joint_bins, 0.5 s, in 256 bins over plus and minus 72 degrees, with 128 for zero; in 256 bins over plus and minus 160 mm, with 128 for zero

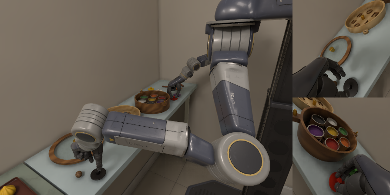R joints 80 67 -118 116 36 -44 34, 408 -206 24, 0 1 -100, 93 38 1, 10, tips 15 34 125, 24 58 126, 6 60 125, -10 40 66, -21 39 60. L joints 100 51 -74 86 76 -74 -47, 397 481 56, 0 0 -100, -93 37 0, 32, tips 15 -23 125, 23 -70 126, 7 -70 125, -10 -40 66, -21 -39 59. Torso joints 622. Base. Camera 30 731 448, 50 -78 -39, -85 -52 -5

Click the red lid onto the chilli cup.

128 128 128 128 128 128 128 0 130 142 123 127 122 126 128 123 125 128 128 126 129 128 126 128 128 128 128 128 128 128 86 128 128 128 128 128 128 128 128 128 128 128 128 128 128 128 128 128 128 128
